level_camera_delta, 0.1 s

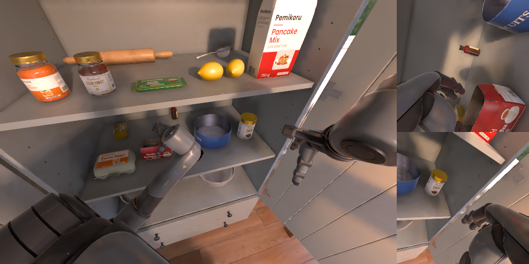R 263 311 238, 0 100 0, 49 0 87, 96, tips 17 -13 122, 29 106 123, 6 107 125, -18 107 121. L -168 443 450, -59 80 13, 6 21 -98, 90, tips 17 6 123, 28 -100 125, 6 -100 125, -17 -100 121. Camera 551, 0 65 76, 100 0 0

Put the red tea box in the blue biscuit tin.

R500500500 L481499510503495505501t500500500i500500500m500500500r500500500
